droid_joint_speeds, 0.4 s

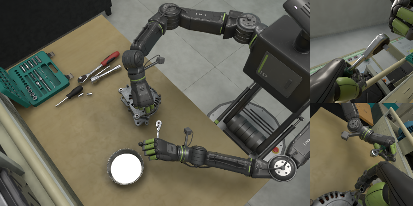R joints 87 57 -78 83 112 -72 -46, 526 -272 900, 1 -1 -100, 36 93 0, 3, tips 15 38 124, 23 56 125, 7 55 125, -10 42 56, -22 42 51. L joints 70 8 -90 64 104 33 -36, 665 -146 913, 74 -58 -34, -21 28 -94, 0, tips 26 -67 106, 21 -44 62, 5 -40 64, -10 -36 59, -18 -33 50. Torso joints 298. Camera 855 181 1968, -30 -37 -88, -76 65 -1

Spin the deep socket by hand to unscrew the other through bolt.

[0.11, -0.74, -0.06, -1.17, 0.25, -1.31, -2.00, 1.00, 0.000, 0.000, 0.000, 0.000, 0.000, 0.000, 0.000, 0.000, 0.000, 0.000, 0.000, 0.000, 0.000, 0.000, 0.000, 0.00, 0.00, 0.00, 0.00, 0.00, 0.00, -0.01, 1.00, 0.000, 0.000, 0.000, 0.000, 0.000, 0.000, 0.000, 0.000, 0.000, 0.000, 0.000, 0.000, 0.000, 0.000, 0.000, 0.000]
